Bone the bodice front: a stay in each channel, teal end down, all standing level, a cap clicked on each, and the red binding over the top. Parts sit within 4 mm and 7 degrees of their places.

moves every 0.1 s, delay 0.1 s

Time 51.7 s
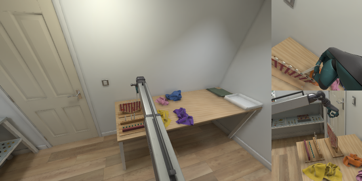C530 R505641477502600494486507599000t518540604i520552602m507533570r493529564l483531557e515593428

hold
R501510500
R501521500
R500531501500500501500
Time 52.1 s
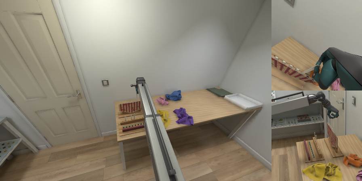C530 R505644477502600494486506599000t518540604i520552602m507533570r493529564l483531557e515594428

R500539500
R501543500
R501543500
R500537500
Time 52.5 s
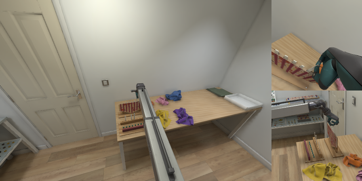C530 R505664477502600494485506599000t518540604i520552602m507533570r493529564l483531557e516613428

R500528499t503515489i503488491
R500519500t501506497i501496497
R500514500t500499500i500501500r500500501
R500507500r500500501
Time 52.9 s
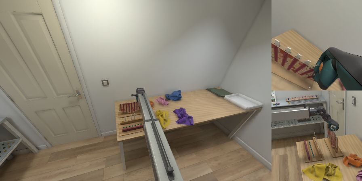C530 R505674477501600494485506599000t517540604i520553602m507533570r493529564l483531557e515621428

Rt500499500r500500499
Rt501499500i500501500r500500499
Rt500497500i499502501
Rt500493501i498508502m500500504r500500503l500500503
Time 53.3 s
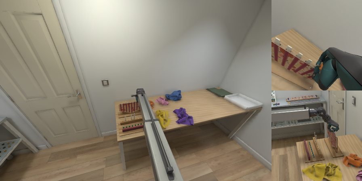C530 R505674476501600494485506599000t518538604i520554603m507533570r493529565l483531557e515622428

Rt500490501i498511502m500501506r499499505l500500505
Rt500494501i499507501m500502511r499501509l500501509
Rt500499499m500501506l500501506
R500492500t500502499m500500507
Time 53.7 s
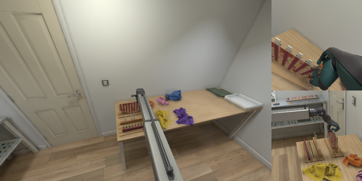C530 R505674476502600494485506599004t517529605i518564605m507534579r492529572l483531564e515622428

R501481500t500502499m500501505r500501503l500501502
R508475491m499502506l500501502
R517476479t500501500m500501503r500502503l500501505
R525485470m500501502
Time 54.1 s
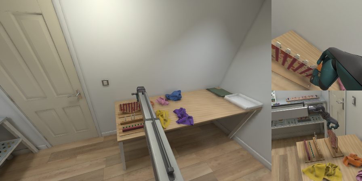C530 R507666473502600494485506599003t517531604i518564605m506535585r492530576l482532567e517616426

R529499465m500501501
R529511463
R528519465
R527523468
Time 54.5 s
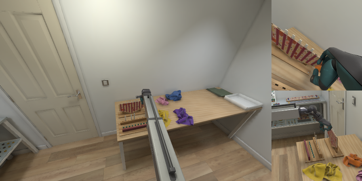C530 R521668456501600494485506599003t517532604i518564605m506536587r492532578l482532570e530617407

R525523470500501500500
R520519476
R515514483
R508508491
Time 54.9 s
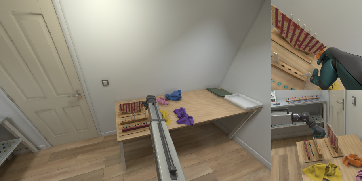C530 R529675446501600495486505599003t517532604i518564605m506536587r492532578l482532570e536623397

hold
hold
hold
hold
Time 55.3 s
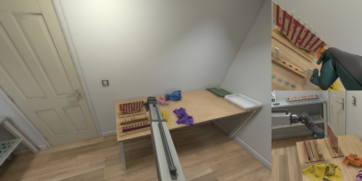C530 R530677444501600494486506599003t517532604i518564605m506536587r492532578l482532570e538624395

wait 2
R501508501
R501516501
R500521501499499499500
R500524501t500501500i500499500
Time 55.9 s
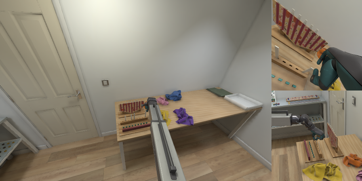C530 R531681445502600494486506599003t517532604i518564605m506536587r492532578l482532570e538629396

R500521501t500505500i500496499
R501514500
R501507500i501496499
Ri501496499
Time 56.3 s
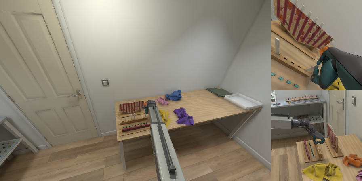C530 R531689444502600493485507599000t517536604i519561604m506536587r492532578l482532570e538634396

Rt500501500i500496499
Rt500502500i500496499
Rt500503500i500496499
Rt500503500i500496500
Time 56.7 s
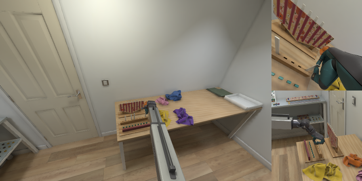C530 R531689445502600493485507599000t517538604i519556603m506536587r492532578l482532570e538635396

Rt500503500
Rt501502497i501497498
Rt502510492i502491492m500499496r500499496l500499498
Rt503517487i504485487m500498496l501499496
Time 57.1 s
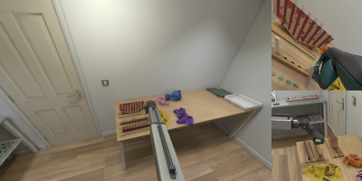C530 R531689445502600493485507599000t518540603i520553603m506536586r492532578l482532570e538635396

R500498501t502517488i503485488m500498496r500499496
R500489501t502518488i503485488m500498496r500499496l502500496
R500477500t503518488m500498496r500499496l501500496
R500464500t503518487m500499496r500499496l501499496
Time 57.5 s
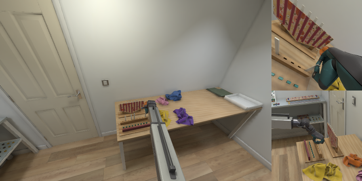C530 R531686445502600494485507599000t518541603i520552602m506533581r492530573l483531565e538630396

R500455502i504484487m500499496r500499496l501499496
R498452507m500499496r500499496l501500496
R496452513m500499496r500499496l500500497
R493455520m500499496r500499496l500500498
